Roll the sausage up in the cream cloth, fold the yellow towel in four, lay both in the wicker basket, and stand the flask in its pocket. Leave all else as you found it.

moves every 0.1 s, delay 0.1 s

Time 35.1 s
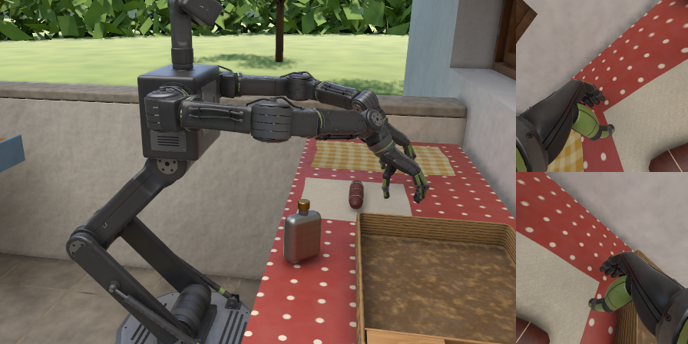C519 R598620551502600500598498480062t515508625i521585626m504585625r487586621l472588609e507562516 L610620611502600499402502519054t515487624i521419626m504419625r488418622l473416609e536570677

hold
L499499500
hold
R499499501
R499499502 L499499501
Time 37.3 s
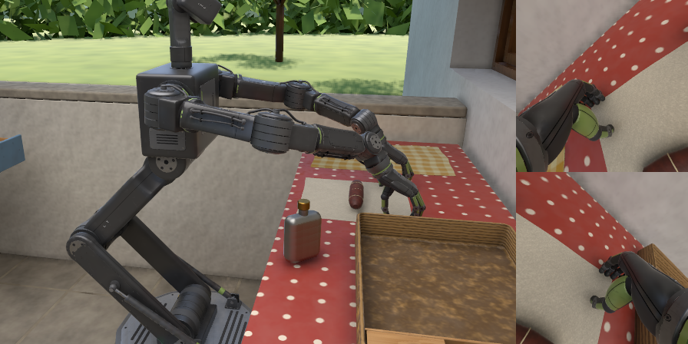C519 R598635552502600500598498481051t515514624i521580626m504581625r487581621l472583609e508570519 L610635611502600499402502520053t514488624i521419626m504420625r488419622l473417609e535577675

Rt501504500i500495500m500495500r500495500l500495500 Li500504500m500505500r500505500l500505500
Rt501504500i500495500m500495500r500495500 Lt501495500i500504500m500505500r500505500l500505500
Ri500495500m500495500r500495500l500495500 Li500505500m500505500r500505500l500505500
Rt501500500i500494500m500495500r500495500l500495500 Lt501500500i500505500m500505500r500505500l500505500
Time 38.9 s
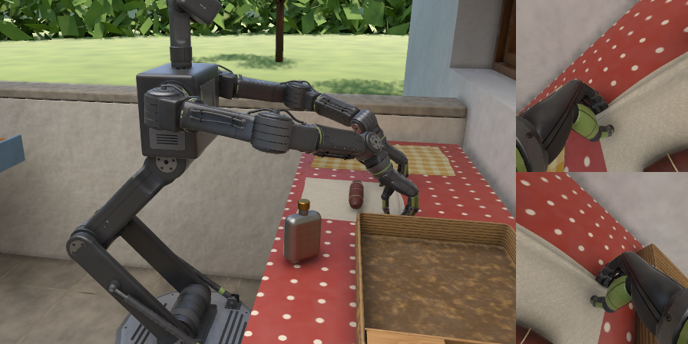C519 R598635552502600500598498481026t514515624i521555626m504555625r487556622l472556609e508570519 L610635611502600499402502520029t514488624i521443625m504445625r488445622l472443609e535577675

Ri500494499m500495500r500495500l500495500 Li500504500m500504500r500506500l501506500
Ri500494499m500495500r500495500 Li500504500m500504500l501505500
Rt501510500i500498500m500499500r500496500 Li500504500m500504500
Rt501516499i500496499m500499499 Li500504499m500503500
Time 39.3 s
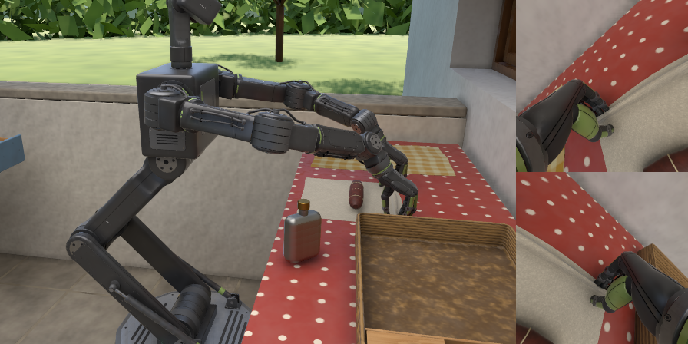C519 R598635552502600500598498481018t514515624i521548625m504549625r487550622l472550610e508570519 L610635611502600499402502520024t514488624i521449625m504450625r487452622l472450610e535577675

Rt502523497i499493497m500498498 Lt501489500i500501500m499500500
Rt502523496i499491496m500495498 Lt501483499i500503499m500501500
Rm500495499 Lt502477498i499506498m500502499
Rt501513497 Lt502477496i499509496m501505498
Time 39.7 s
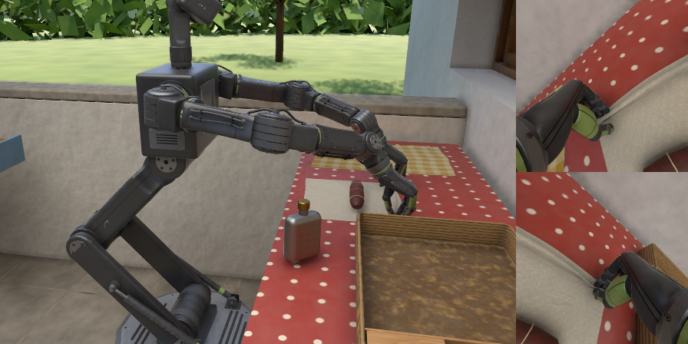C519 R598635552501600500598499481000t515529623i520544623m504546624r487547622l472549610e508570519 L609635611502600499402502520017t514483624i521452625m504452625r488452622l473451609e535577675

R500504499 L500504501t502483497i499507497
R500502499t501514496 L500501501t501488497i500506497
hold
hold
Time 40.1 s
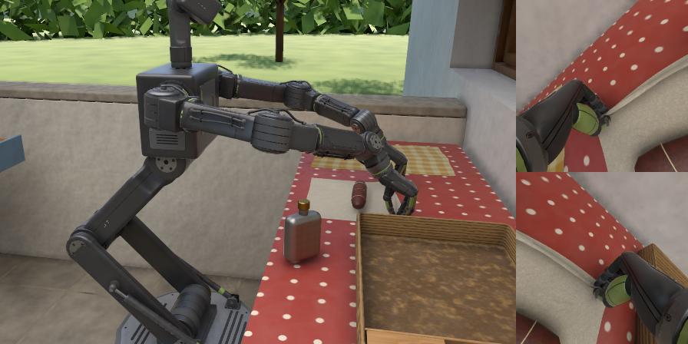C519 R598635552501600500598499481000t515530623i520544623m504544624r487547622l472549610e508570519 L609636611502600499402502520000t516469623i520455624m505456624r488452622l473451609e535577675

R498502499
hold
hold
R498499499 L499498501
R498495499 L499494501
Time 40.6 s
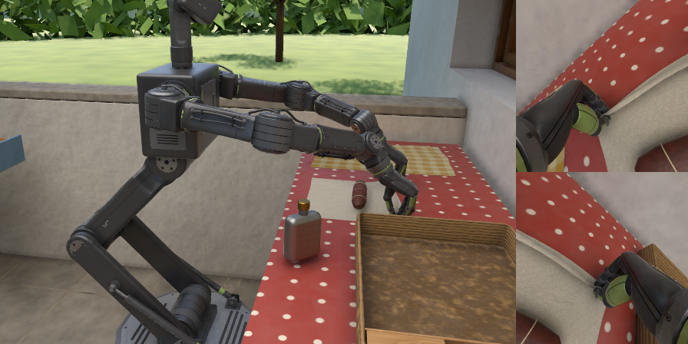C519 R598635552502600500598498481000t515531623i520545624m504544624r487547622l472549610e508570518 L610636611502600499402502519000t516468623i522455624m505456624r488452622l473451609e535577675

R495486500 L495485502
R490476501 L490475502e501486509
R488472502 L488472503i498507497
R489475502 L488475502
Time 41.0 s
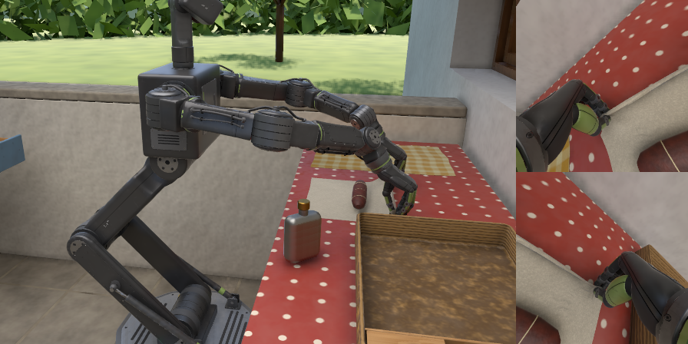C519 R596630552502600500598498481000t515531623i520545624m504544624r487547622l472549610e507567516 L608630612502600499402502519000t516468623i522455624m505456624r488452622l473451609e535574678

R493485501 L493485501
R498494500 Lt501489498
hold
Lt501489497
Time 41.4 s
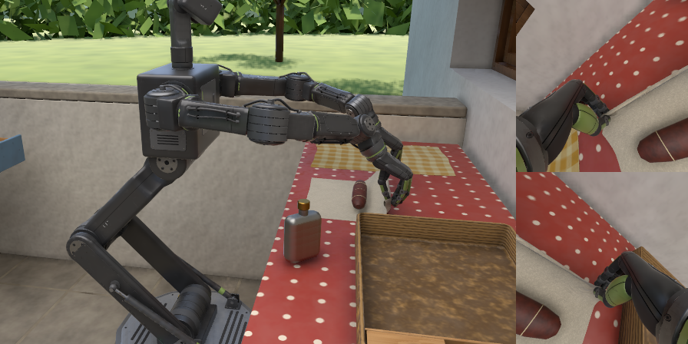C519 R593623552502600499598498481000t515531623i520545624m504544624r487547622l472549610e505563514 L605624612502600499402502519000t515468623i521454624m505456624r488453622l473451609e535571681

R498499501
Lt501489497
hold
hold
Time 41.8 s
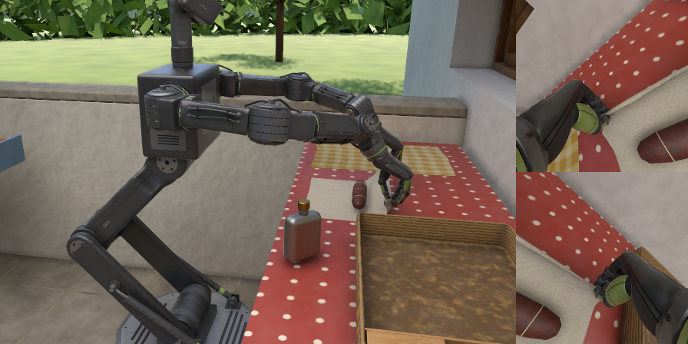C519 R593623552502600500598498481000t515531623i520545624m504544624r487547622l472549610e505563514 L605624612502600499402502519000t516467623i521454624m505455624r488453622l473451609e535571681

R492494501500501498500 L493494502500500499500
R483489504500501496500 L485489503500501497500
R475484505499501495500 L478484505499502495500
R471484506499502495500 L474484506499502494500
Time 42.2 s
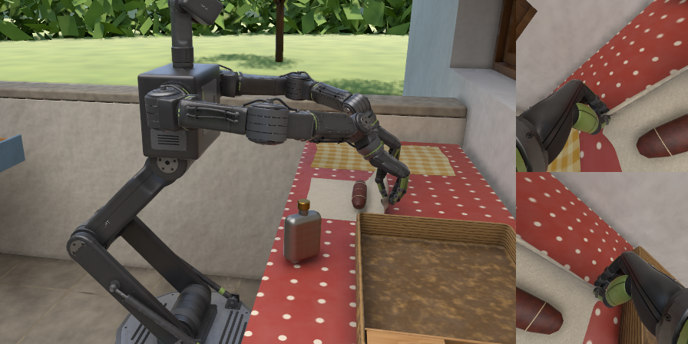C519 R590621553504600500598496480000t515531623i520545624m504544624r487547622l472549610e503562511 L603622613504600499402504520000t516467623i521454624m505455624r488453622l473451609e535570684

R468489507499502495500 L470488507499501494500e493496522
R467495507499501495500 L468495507499500495500e492497522
R467502507499500495500 L467502507499500496500
R467508507499500496500 L467508507499500496500
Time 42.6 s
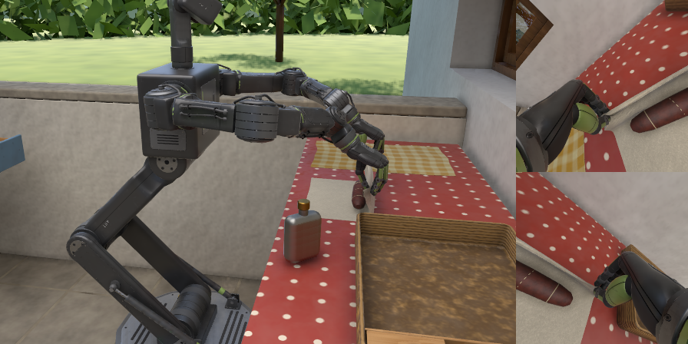C519 R578617556513599498597487478000t515531623i520545624m504544624r487547622l472549610e498559504 L591617615513599497403514521000t516467623i521454624m505455624r488453622l473451609e531568694

R470514507499500497500 L470515506499500497500
R475520506499499498500 L474521505500500498500
R482523504 L482522504
R489521502500500502500 L489520502500500501500
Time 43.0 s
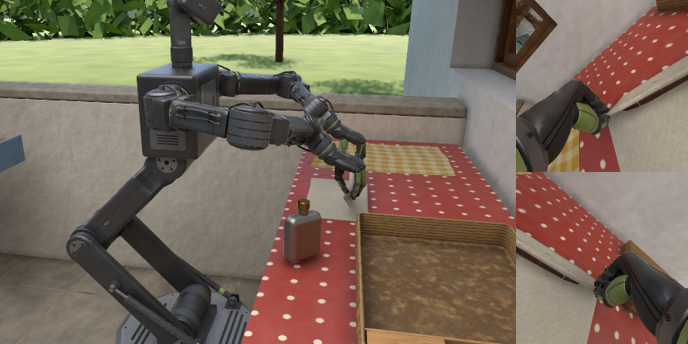C519 R565623559518598496596481479000t515531623i520545624m504544624r487547622l472549610e495563500 L579623618518598496404519521000t516467623i521454624m505455624r488453622l473451609e528573700

R494518501501500503500 L495518501501500503500
R498515500501500504500 L498516500501501504500e501503497
R499510500 L499510500500501503500e501500498
L499503500500500501500
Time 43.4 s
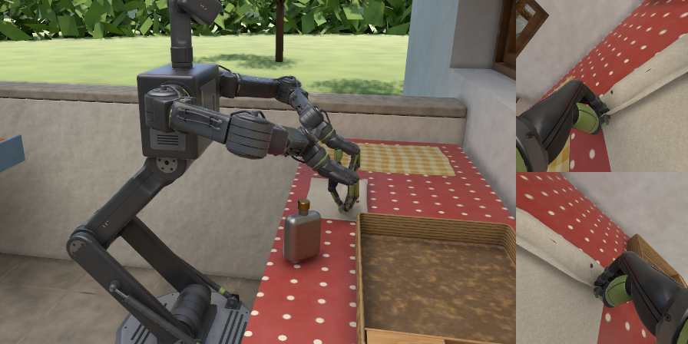C519 R562631559514599497597485479000t515531623i520545624m504544624r487547622l472549610e495567501 L576632619515599497404515522000t516467623i521454624m505455624r488453622l473451609e528576701

hold
R499498500
hold
hold
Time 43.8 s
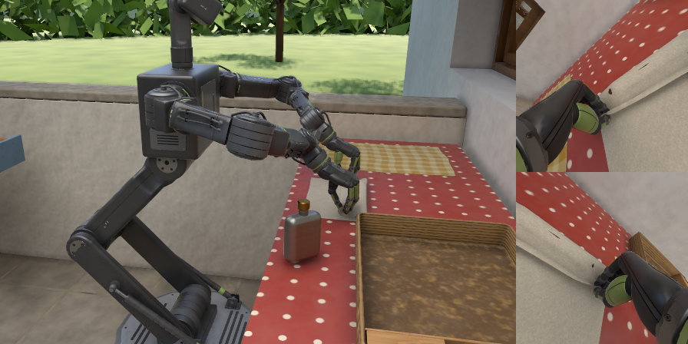C519 R562632559514599497597486479000t515531623i520545624m504544624r487547622l472549610e495567501 L576633619514599497403514522000t516467623i521454624m505455624r488453622l473451609e528576700

hold
R500499499
hold
R499499500
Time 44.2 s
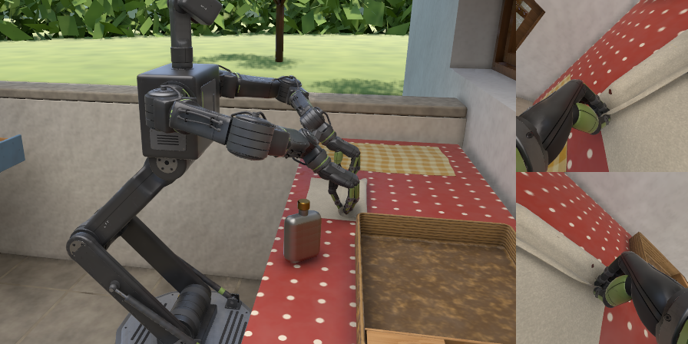C519 R563632559514599497597486479000t515531623i520545624m504544624r487547622l472549610e495567501 L576633619514599497403514522000t516467623i521454624m505455624r488453622l473451609e528576700

hold
hold
R497498500t501511497i500495498m500500499r500501500l500501500 L497497501t501491497i499506497m500501499r500499500l499499500
R495496501t501501499i501509502m500512502r499513502l498509502 L495496501t500500499i501493501m499488502r499488502l498491502
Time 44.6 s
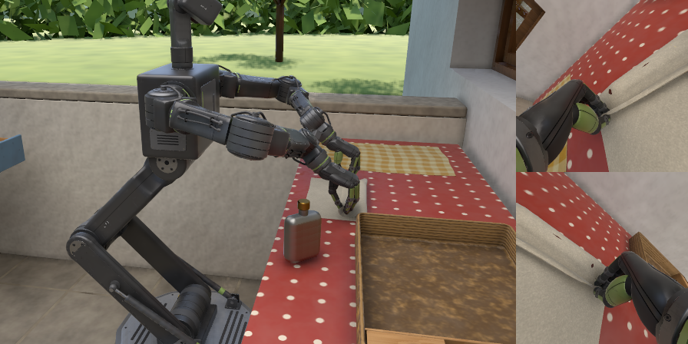C519 R563632559514599497597486479000t515531623i520545624m504544624r487547622l472549610e495567501 L576633619514599497403514522000t516467623i521453624m505455624r488452622l473451609e528576700

R495495501t500487501i501523503m500526503r499523502l498526501 L495496501t500514501i501473503m499470503r499477501l498475502
R495496501t500480502i501530502m500537503r499528500l500529500 L495496501t500521501i500468501m499468501r500466501l499472500
R495497501i499524501m500526500r501519499 L495496501i500475500m500479500r501477498l502475498
R494496501t500490500i499517498l501510499 L494496502i499487499m500488499
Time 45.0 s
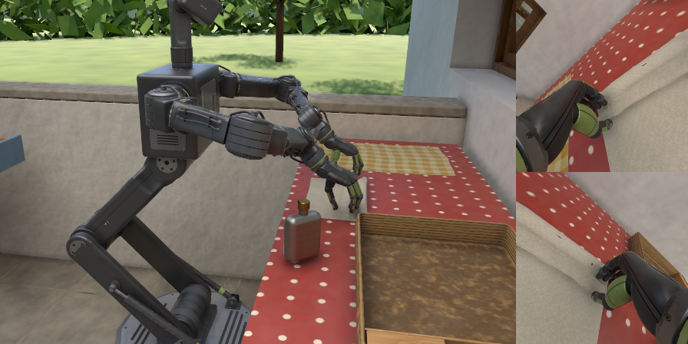C519 R561631559514599497597486479038t515519625i522569627m504574627r486572623l471575611e494567500 L574631619514599497403515522039t515481624i521427627m504426626r487425624l470426611e527576701

R490490502500500501500i499508499r501507499l501506499 L490491502500500501500t500504500i500495499r500497498
R485484503501500503500l501504499 L485484503501500503500
R481480505501500504500t500499500 L480480504501500504500r500499500
R477479505501500504500 L477479505501500504500
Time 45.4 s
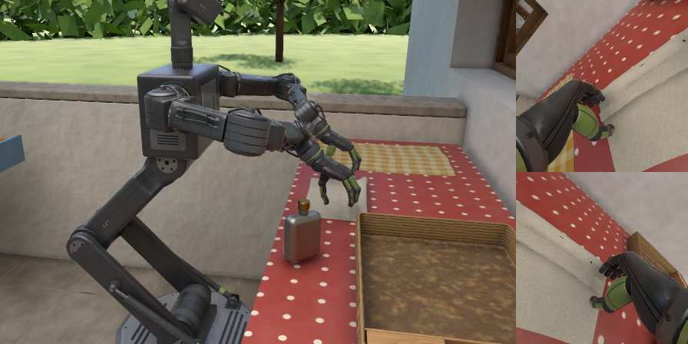C519 R556627560511599498597489478053t515513624i521581626m504581626r487581622l472583609e493565499 L569627620512599498403512522054t515487624i521419625m504418626r487418621l472417609e527574703

R474481506501500504500 L474481506501500504500
R473485506501500505500 L472485506501499505500e498488504
R477494505501499504500 L474494504501499504500
R484502502500498503500 L480502503501499503500
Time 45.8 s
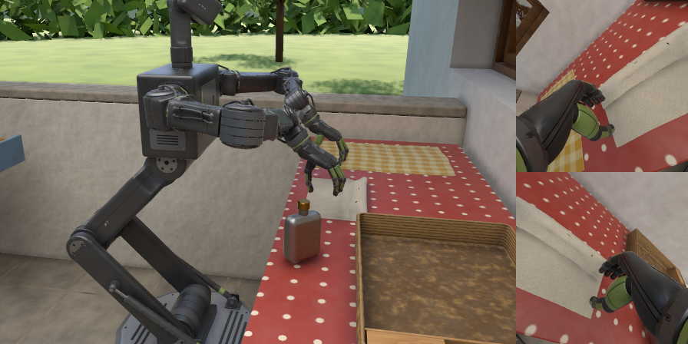C519 R545620563505600499598495479054t515512624i521581626m504581626r487582622l472584609e491560497 L558620623506600499402506521054t515488624i521419625m504418626r488418621l472416609e526569706

R491504501 L489504502
L496501501
L499500500500499500500
hold
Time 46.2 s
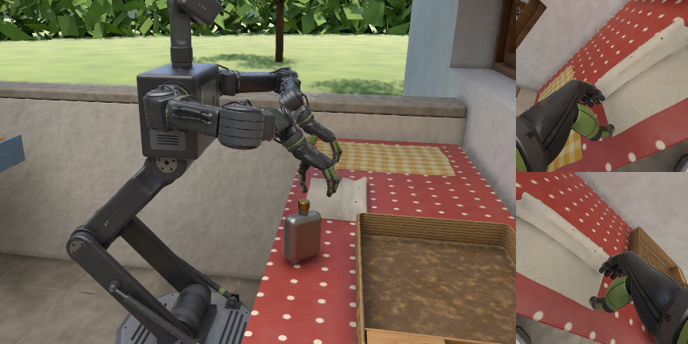C519 R542621563503600499598497480054t515512624i521581626m504581626r487582622l472584609e490561497 L554621623504600499402504520054t515488624i521419625m504418626r488418621l472416609e525570706

R499499500
R499501500 L499500500
R501510499 L501510499
R503520498 L503520498
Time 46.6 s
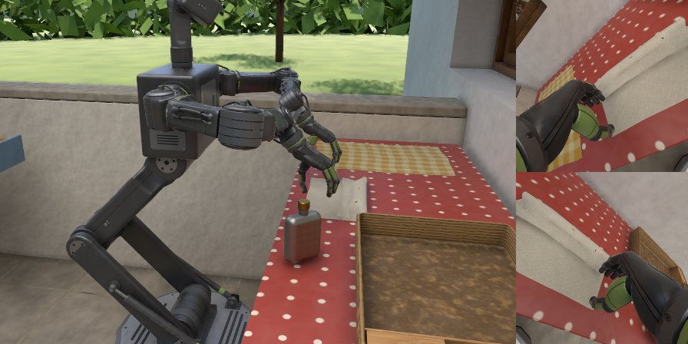C519 R542622563503600499598497480054t515512624i521581626m504581626r487582622l472584609e490561497 L554622623504600499402504519054t515488624i521419625m504418626r488418621l472416609e526570706

R503523497 L503523497
R501521497 L502520497
R500516499 L501516499
R499513500e502505502 L499513500
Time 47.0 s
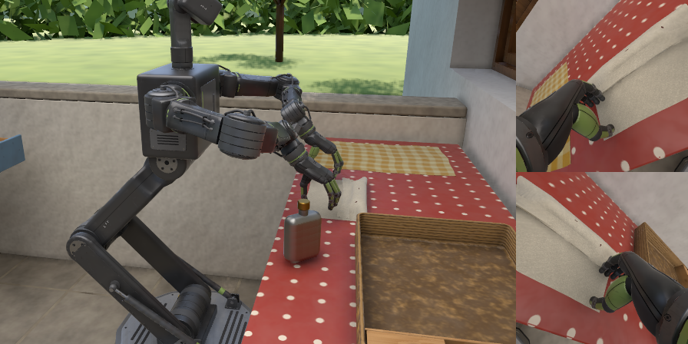C519 R543631562503600499598497480054t515512624i521581626m504581626r487582622l472584609e491566497 L556632622504600500402504520054t515488624i521419625m504418626r488418621l472416609e526575704

R499512500 L499511500
R499510500 L499511500500501500500e500503499
R499506500
L499505501
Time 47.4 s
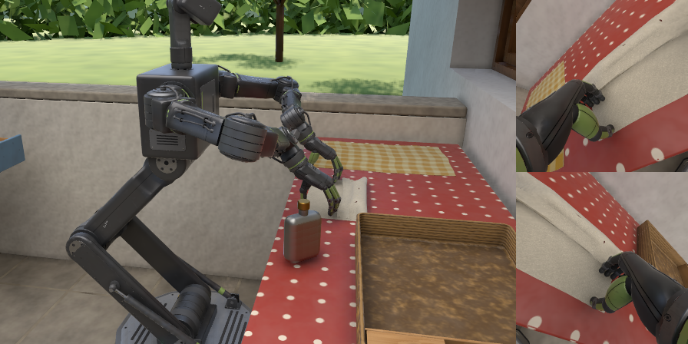C519 R543635562503600500598497480054t514512624i521581626m504581626r487582622l472584609e491568498 L556635622504600499402504520055t515488624i521419625m504418626r488418621l472416609e526577704

Lt500500501
R499506499
R499506499t501506501i500495500m500494500r500495500l500495500 Lt500494501i500505501m500506500r500505500l500504500
R500506499 L500505501t500495500i500505500
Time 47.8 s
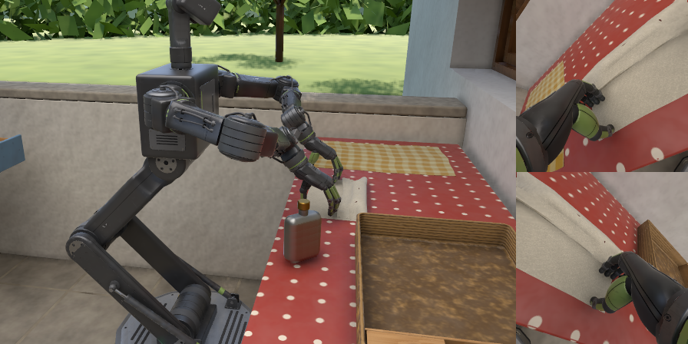C519 R543635562503600500598497480054t514512624i521581626m504581626r487582622l472584609e491568498 L556635622503600499402503520054t515488624i521419625m504418626r488418621l472417609e526577704

R502505498i500495500m500494500r500495500l500495500 L502506501i500505500m500506500r500505500l500504500
R503506498t501505500i500495500m500494500r500495500l500495500 L504506500t500495500i500506500m500506500r500505500l500504500
R504506498i500494500m500494500r500495500l500495500 L504506500t500495500i500505500m500506500r500505500l500504500
R504506498t501505500i500494500m500494500r500495500l500495500 L505505501i500505500m500506500r500505500l500504500
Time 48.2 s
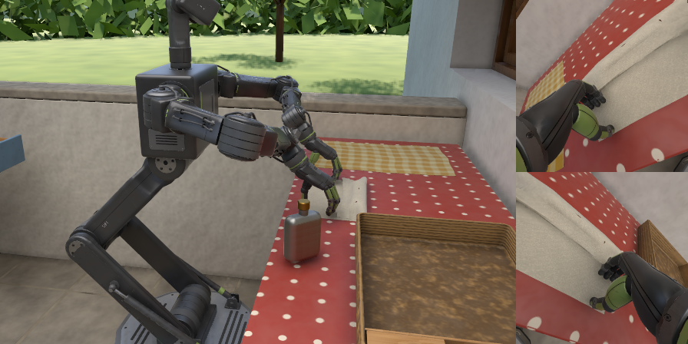C519 R544635562502600500598498480048t514511625i521574626m504573626r487575622l472577609e492567498 L556635622503600499402503521047t514488624i521426626m504427626r488425622l472422609e526577704

R504506498t501501500i500494500m500494500r500495500l500495500 L505505501t501499500i500506500m500506500r500505500l500504500
R504505498i500494500m500494500r500495500l500495500 L505505501m500506500r500505500l500504500
R504505498i500494500m500494500r500495500l500495500 L504505500i500505500m500506500r500505500l500504500
R503505498t501503500i500494500m500494500r500495500l500495500 L503505500t500497500i500506500m500506500r500505500l500505500
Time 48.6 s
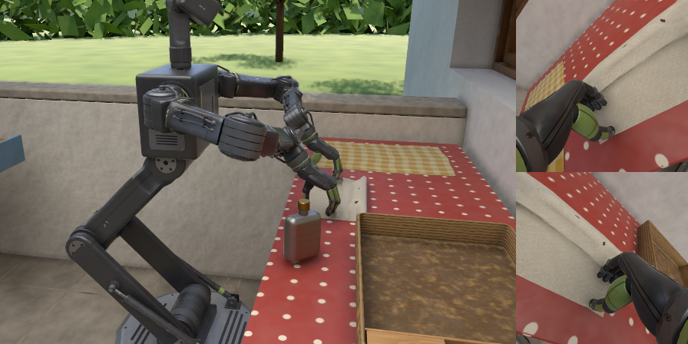C519 R545635562502600500598498480043t514508624i521566626m504565626r487568622l472570609e492567498 L558635621503600499402503520043t515492624i521433626m504434625r488431622l472427609e526577703

R503505498t501503500i500494500m500494500r500495500l500495500 L503505500i500505500m500505500r500505500l500505500
R503505498i500494500m500494500r500495500l500495500 L503505500t500496500i500506500m500505500r500505500l500505500
R502505498i500494500m500494500r500494500l500495500 L503505500i500506500m500505500r500505500l500506500
R502505498i500494500m500494500r500494500l500495500 L503505500i500506500m500505500r500505500l501506500
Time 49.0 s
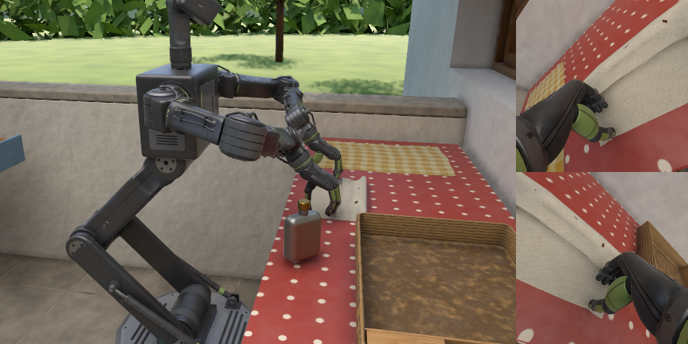C519 R547635562503600500598497480037t514506624i521559626m504558626r487562622l472564609e492567498 L559635621503600499402503520038t515493624i521439626m504441625r488437622l472433609e526577703

R502505499i500494500m500494500r500494500l500495500 L503505500i500506500m500505500r500505500l501506500
R502505499i500494500m500494500r500494500l500495500 L503505500i500506500m500505500r500505500l500506500
R502505499i500494499m500494500r500494500l500495500 L502504500i500506500m500505500r500505500l500506500
R502504498i500494499m500495500r500494500l500495500 L502504500i500506499m500505500r500505500l500506500
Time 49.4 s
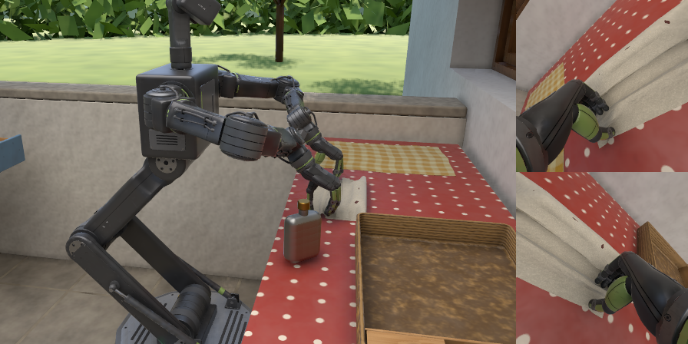C519 R548635561503600500598497480029t515507624i521552626m504551625r487555622l472558609e492567498 L561635621503600499402504520031t514493624i521447626m504447625r488443622l472441610e527577703

R502504498t501515499m500499499r500493500l500492500 L503504500i500506498m500505500r500505500l500506500
R503503498t501522499i500494498m500498499 L503503500t501488500i500503499m500501500r500507500l500507500
R503503499t501527497i499492497m501497498 L502503500t501481499i500504498m500501499r500506500
Rt501523497i499493497m501495499 L502503501t502475497i499507497m500502498
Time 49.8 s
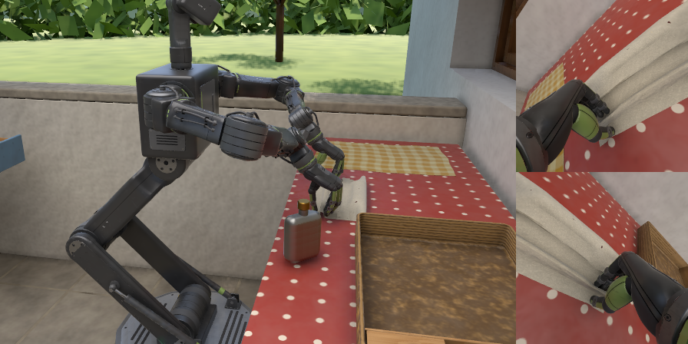C519 R549635561502600500598498480012t515518624i521544623m504547624r487548622l472550609e492567498 L562635621503600499402503520022t515490624i521453624m504452625r487450622l472449610e527577702

R500502499t501516497 L501502501t502477497i499508497m500504498
Lt501484497i499506498m500505499
Rt501511497m500499499 Lt500491499
Rt501511497 Lt500489498
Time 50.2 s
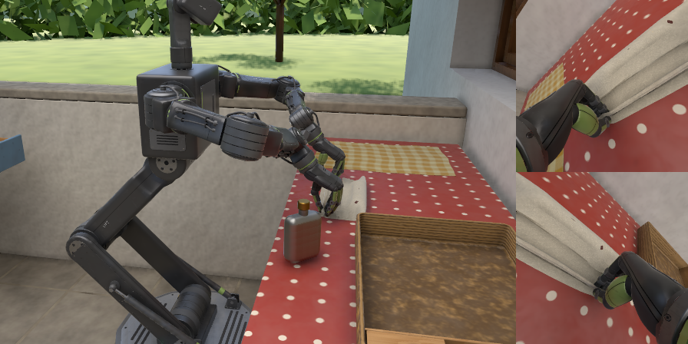C519 R550635561503600500598497480000t515529623i520543623m505543624r487547622l472549609e492567498 L562636621503600499402503520000t516471623i520457623m504456623r488453622l472451610e527577702

Lt501488498
hold
R500500500 L500500501
R500497500 L500497501
R501491499 L501492500
R503485499 L502485499
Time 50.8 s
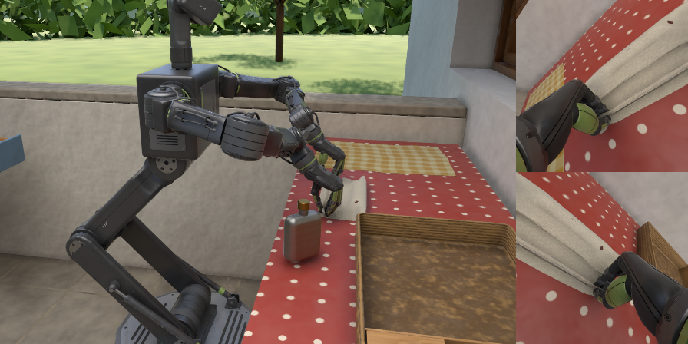C519 R550635561503600499598497480000t515530623i520543623m505543623r487547622l472549609e492567499 L562635621503600499402503520000t516469623i520456623m504457623r488453622l472451610e527577702

R504480499 L504480499
R506477499 L506477499e502486500
R506478499 L506478499
R505481499 L505481499
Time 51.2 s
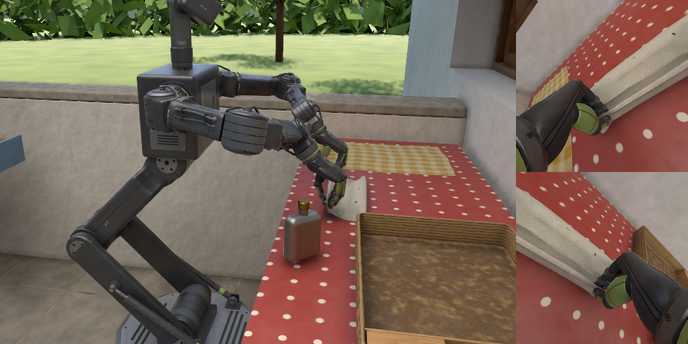C519 R552627560503600499598497480000t515530623i520543623m505543623r487547622l472549609e492563498 L564628620504600499402504520000t516469623i520456623m504457623r488453622l472451610e527573702

R503488499 L503488499
R501494500 L501494500
hold
hold
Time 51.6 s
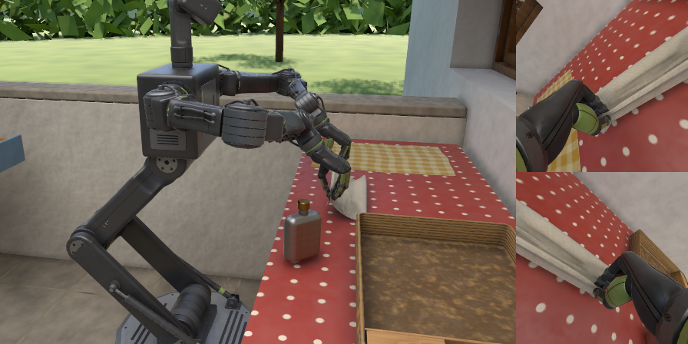C519 R554622560503600499598497480000t515530623i520543623m505543623r487547622l472549609e492560498 L566623620503600500402503520000t516469623i520456623m504457623r488453622l472451610e528570702

R500497500 L500497500
R505490499501500501500 L505490499500500501500
R511482498501500502500 L511482498500500502500
R520480496500500503500 L520480496500500503500
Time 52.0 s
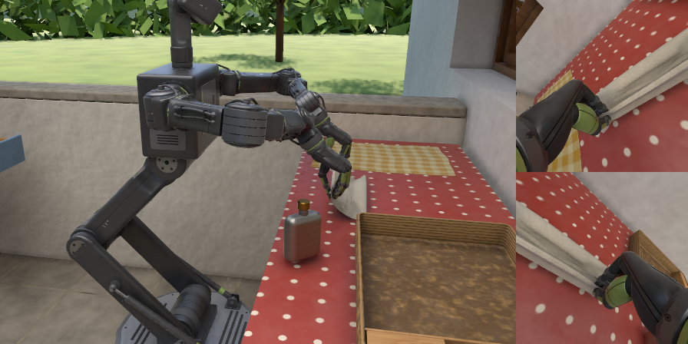C519 R555621560502600500598498480000t515530623i520543623m505543623r487547622l472549609e492560498 L567621620503600500402503520000t516469623i520456623m504457623r488453622l472451610e528569701

R527484495500500503500 L527485495501500503500
R531493494501500503500 L532493494501500503500e508493484
R532502493501500502500 L533501494
R530511493500500503500 L531510494500500502500
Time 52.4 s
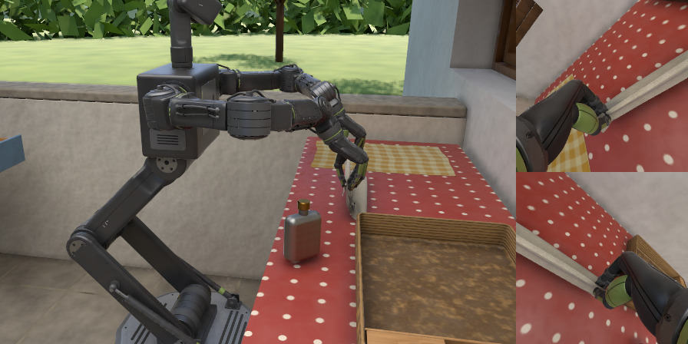C519 R566615558498600500598502480000t515530623i520543623m505543623r487547622l472549609e495557502 L578615618498600501402498520000t516469623i520456623m504457623r488453622l472451610e531566696

R527517494500500503500 L527517494500500503500t500489497
R522521496501500503500 L522521496501500503500
R516522497 L516521497501500502500
R510519497 L510519498
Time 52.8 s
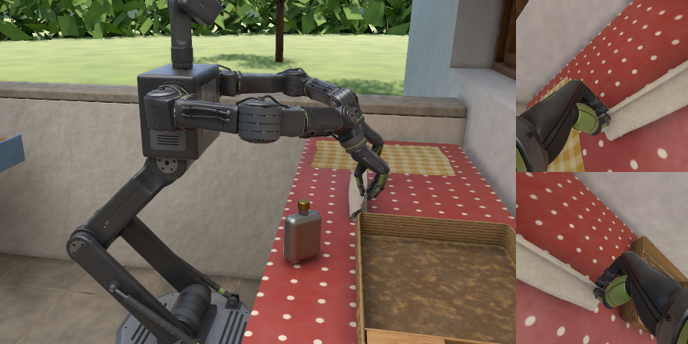C519 R578622555492600502598508480000t515530623i520543623m505543623r487547622l472549609e501561507 L590622615493600501402493520000t516469623i520456624m504457623r488453622l472451610e533569688

R505517498 L505517499
R503516499 L503516500
R502515500499500499500 L502515500499500498500
R501509500 L501509500
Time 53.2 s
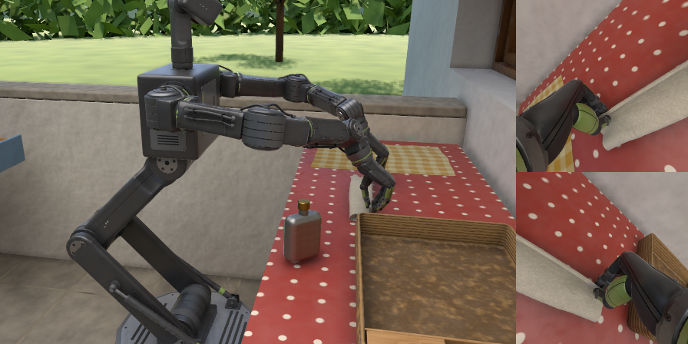C519 R581630554492600502598508480000t515530623i520543623m505543623r487547622l472549609e502565509 L593630614492600502402492520000t516469623i520456624m504457623r488453622l472451610e534573685

R499502500500500499500
hold
hold
hold
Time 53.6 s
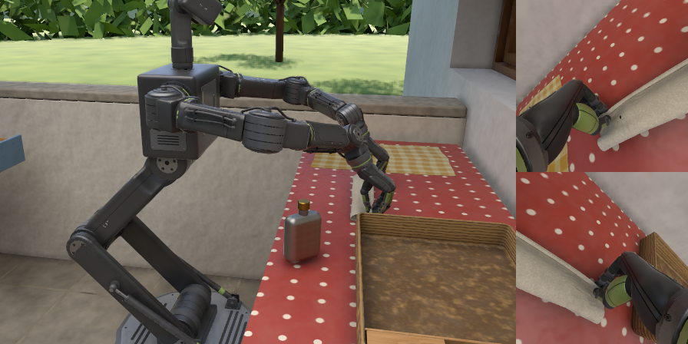C519 R582632554493600501598507480000t515530623i520543623m505543623r487547622l472549609e503567510 L594633614494600501402494520000t516469623i520456624m504457623r488453622l472451610e534575685

hold
L499499501
L499499501
R499499500
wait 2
R501498500t501508498i500499499m499502500r500503500l499502501 L501498501t500492498i500502499m500497501r500497501l499498500
R503497499t500498501i501514504m499515503r499512501l497512502 L503497500t500503500i501487503m500483503r499488501l497488502
R504496499t500486502i501528504m499531503r498531502l499529501 L504496499t499515501i501473504m499469503r498469502l498475501e502494495
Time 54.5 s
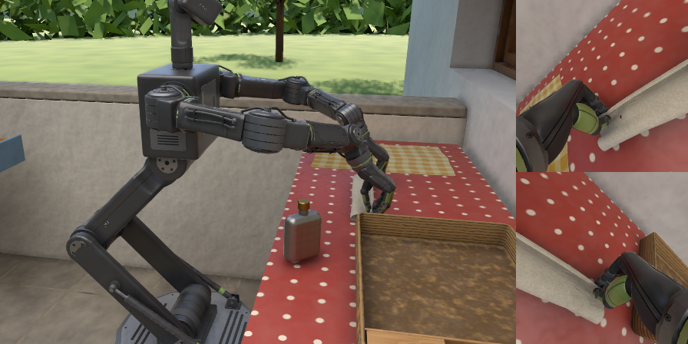C519 R582632554493600501598507480000t515530623i520544623m505544623r487547622l472550609e503567510 L594633614494600501402494520000t516469623i520455624m504456624r488453622l472450610e534575685

R504497499t500482502i501533503m500533502r499528501l501530499 L504496499t499519501i500468502m500469502r499471501l500473500e502494495
R503497500i500525500m501522500r501518499 L504496499i500475500m501481499r501482499l502479498e502500494
R504496500i500515498m501511499r502509498l502510498 L504496499i500485498m501489499r502491498e502500494
R507488499500500499500 L506490498l502494499e501496495
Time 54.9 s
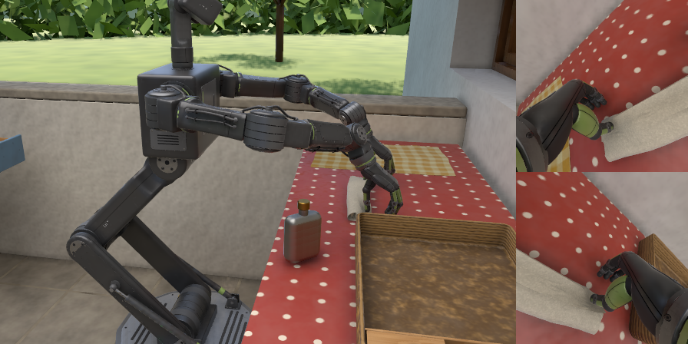C519 R584631554493600501598507480046t515515625i521574627m504577626r486577623l471580610e503566511 L597632614494600501402494520045t515485625i521426627m504424626r486423623l471422610e534573684

R509480498 L508481498500500499500
R507473499500500498500 L507472499500500497500
R503469500499500497500i500501500 L503468500500500497500
R498464500499500496500 L498465501499500497500
